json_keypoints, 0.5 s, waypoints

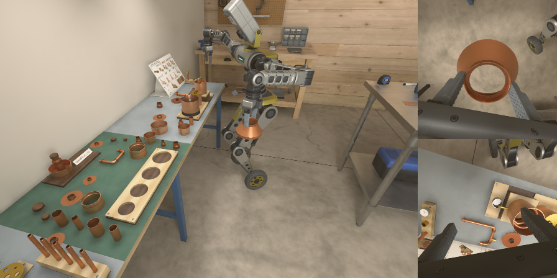R 263 -307 278, 0 0 -100, 0 100 0, 110. L 279 569 217, 0 0 -100, -74 -68 0, 74. Base. Camera 682 1374 720, -19 -80 -57, -97 25 -2
{"right": {"points": [262.6, -307.1, 397.6, 262.4, -372.2, 277.6, 262.6, -242.2, 277.6]}, "left": {"points": [279.2, 568.1, 337.0, 244.8, 536.9, 216.8, 313.8, 600.2, 217.1]}, "base": [0.0, 0.0, 0.000]}

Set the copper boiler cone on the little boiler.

{"right": {"points": [261.7, -307.8, 397.6, 261.6, -372.8, 277.6, 261.8, -242.8, 277.6]}, "left": {"points": [280.0, 567.0, 338.0, 250.8, 540.8, 217.8, 309.1, 594.4, 218.1]}, "base": [-0.9, 0.0, 0.035]}
